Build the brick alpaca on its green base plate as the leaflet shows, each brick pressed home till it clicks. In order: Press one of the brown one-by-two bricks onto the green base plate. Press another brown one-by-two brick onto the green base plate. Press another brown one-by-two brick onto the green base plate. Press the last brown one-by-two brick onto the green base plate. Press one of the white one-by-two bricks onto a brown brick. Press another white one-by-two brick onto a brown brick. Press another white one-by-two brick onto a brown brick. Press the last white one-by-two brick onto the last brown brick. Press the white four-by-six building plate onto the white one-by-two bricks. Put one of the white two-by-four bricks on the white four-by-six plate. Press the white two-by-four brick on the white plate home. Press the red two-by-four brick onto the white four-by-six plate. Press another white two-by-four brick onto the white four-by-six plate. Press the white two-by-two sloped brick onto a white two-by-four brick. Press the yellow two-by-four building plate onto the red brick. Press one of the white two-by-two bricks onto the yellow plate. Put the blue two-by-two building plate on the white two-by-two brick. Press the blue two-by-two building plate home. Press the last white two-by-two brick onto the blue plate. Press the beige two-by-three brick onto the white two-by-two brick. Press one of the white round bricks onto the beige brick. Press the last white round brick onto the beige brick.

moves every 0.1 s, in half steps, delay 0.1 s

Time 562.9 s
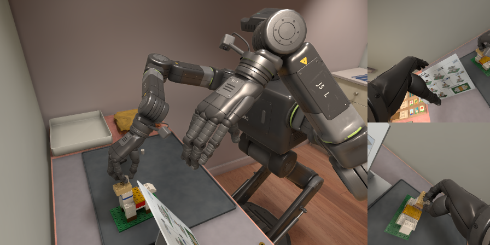C529 R459627388500600496416498446008t515533624i524553625m505560625r490543556l478542551e475571483 L514568345500600500584500554096t515512623i521394624m504394625r487393622l472396602e587574339

Rt500494500i501508500m500506500r500499501l500499501
Ri499511499m500508500r500499502
Rt500497500i500512500m501505501r500498506l500499504
Ri500507501m501501501r500499504l501497505
Rt501501500i500503501r500498507l501498506
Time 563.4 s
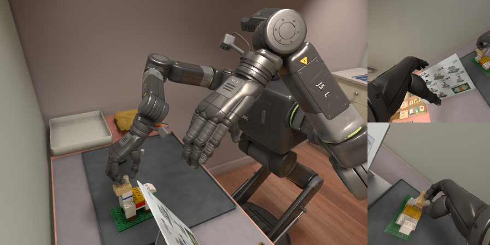C529 R459627388500600496416498446024t514527624i524565625m506567625r490541559l478541553e475571483 L514567345500600500584500554096t515512623i521394624m504394625r487393622l472396602e587574339

R502488504r500499505l501499504
R501472506500502500500l500501503
R500464521r500500502l500500502
R501470543500504500500
R500484552500504500500
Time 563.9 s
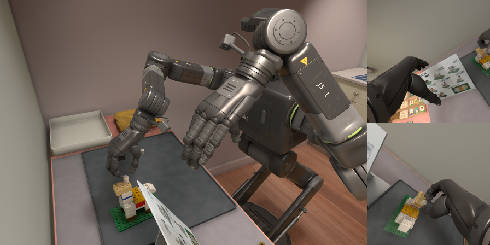C529 R459622391500600496415498447023t515528624i523566625m506566625r490540566l478539559e475569487 L514568344500600500584500554096t515512623i521394624m504394625r487393622l472396602e587574339

R500500547
R501506530500502500500
R501504514
R502500504
hold
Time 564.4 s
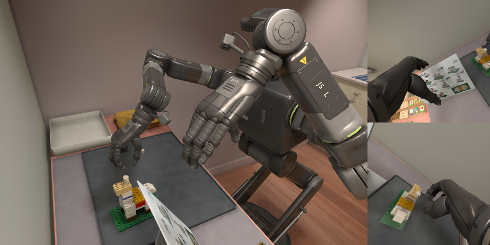C529 R459622398500600496414497449023t515528624i523566625m506566625r490540566l478539559e473569492 L514568345500600500584500554096t515512623i521394624m504394625r487393622l472396602e587574339

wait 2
Rt500496501i500506501m500496498
Rt499484502i498519502m499484486
Rt499470501i497531501m499477466
Rt500465498i494529498m499482456
Rt501474497i495522496m501493468
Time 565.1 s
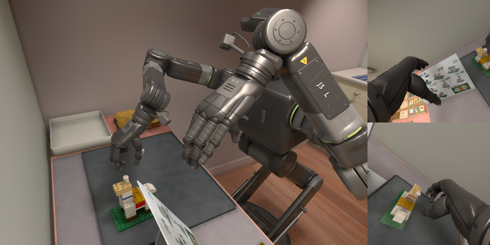C529 R459622398500600496414498449045t514508627i521591628m505545602r490540566l478539559e473569492 L514567345500600500584500554096t515512623i521394624m504394625r487393622l472396602e587574339

Ri495510497m501499485
Rm501500495
Rm500501496
Rm500501496
R501502511t500509501i500490501
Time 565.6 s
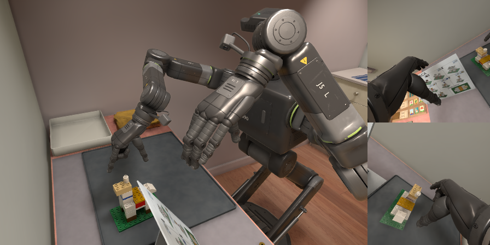C529 R459622398500600496414498449071t515488623i516605624m506543576r490540566l478539559e473569492 L514567345500600500584500554096t515512623i521394624m504394625r487393622l472396602e587574339

R500508528500502500500t500515501i500485501e498494522
R499514554500504500500t500515501i500484501e494496542
R500518578500506500500t499512500i499487500
R502524598501508498500t499512500i499486500
R500522609503510500500t500514500i500487500
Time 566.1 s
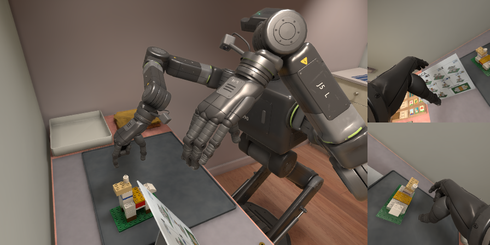C529 R458626409499600496413498451044t515506624i515586625m506543574r490540566l478539559e471569505 L514568345500600500584500554096t515512623i521394624m504394625r487393622l472396602e587574339

R500520615503510500500t500512500i500489500
R502518613503508500500t500509500i500495500e508510600
R502520613503508500500t500502500i500497500e513512600
R502520613501510498500t500502500e519516602
R502524613501510498500i500497500e525526601
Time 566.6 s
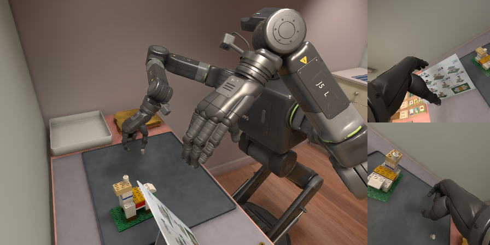C529 R458631437499600498409498458024t515519625i515574625m506543574r490540566l478539559e473573530 L514567345500600500584500554096t515512623i521394624m504394625r487393622l472396602e587574339

R501528611503510500500t501509498i501490498m500500498r500500499l501501499e530526598
R502538606504508498500t500502500i500499500m500501500r500500501l501500500
R500546599503508500500m500500501
R502558585501508498500r500500501l500500501
R501566564501508498500
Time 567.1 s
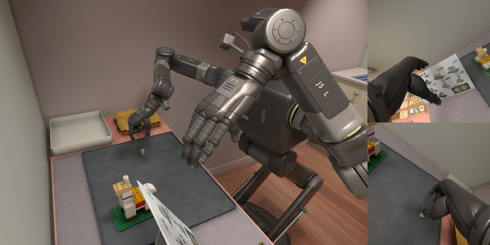C529 R457639461500600499406499465019t515523624i515570625m506544574r490540566l479539559e479579550 L514567345500600500584500554096t515512623i521394624m504394625r487393622l472396602e587574339

R502562538503506500500
R502550517503504500500
R501532506
R502514501500502500500
hold
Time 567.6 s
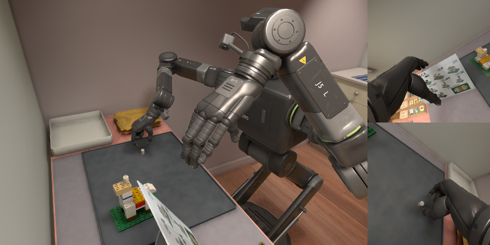C529 R457653471500600500405501469021t515522625i515572625m506543575r490540566l479539560e482586556 L514567345500600500584500554096t515512623i521394624m504394625r487393622l472396602e587574339

hold
hold
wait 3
R501496498
hold
R501498498
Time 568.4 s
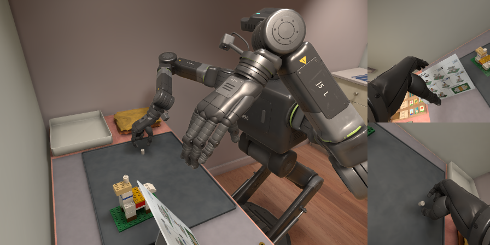C529 R457654471500600500405500470021t515522625i515572625m506543575r490540566l479539560e482586556 L514567345500600500584500554096t515512623i521394624m504394625r487393622l472396602e587574339

hold
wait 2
R503508500t500506500i500496500
R503518500
R503524500t500506500i500496500e495502496
R502524501t500505500i500496500e495500493
